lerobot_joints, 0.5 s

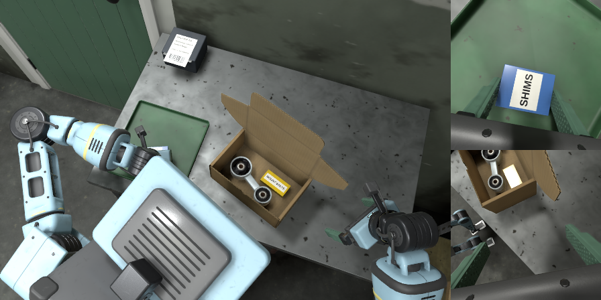R joints 135 50 -62 84 -71 104 -29, 552 -282 224, 13 42 -90, 95 -30 0, 110. L joints 138 55 -98 134 -106 99 116, 457 272 19, 35 29 -89, 62 -78 -1, 71. Torso joints 288. Base. Camera 209 -174 1161, 31 23 -92, 57 -82 -1
{"right_j1.pos": 134.7, "right_j2.pos": 50.3, "right_j3.pos": -61.8, "right_j4.pos": 84.3, "right_j5.pos": -71.0, "right_j6.pos": 104.4, "right_j7.pos": -29.0, "right_grip.pos": 100, "left_j1.pos": 138.2, "left_j2.pos": 55.0, "left_j3.pos": -98.4, "left_j4.pos": 134.2, "left_j5.pos": -106.2, "left_j6.pos": 99.1, "left_j7.pos": 115.7, "left_grip.pos": 64, "t1.pos": 287.5, "forward.pos": 0.0, "left.pos": 0.0, "turn_left.pos": 0.0}

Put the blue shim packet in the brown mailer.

{"right_j1.pos": 134.8, "right_j2.pos": 50.3, "right_j3.pos": -61.7, "right_j4.pos": 84.2, "right_j5.pos": -71.0, "right_j6.pos": 104.5, "right_j7.pos": -29.0, "right_grip.pos": 100, "left_j1.pos": 146.7, "left_j2.pos": 54.1, "left_j3.pos": -92.7, "left_j4.pos": 130.8, "left_j5.pos": -95.3, "left_j6.pos": 102.9, "left_j7.pos": 108.4, "left_grip.pos": 63, "t1.pos": 286.9, "forward.pos": 0.1, "left.pos": 0.0, "turn_left.pos": 0.0}
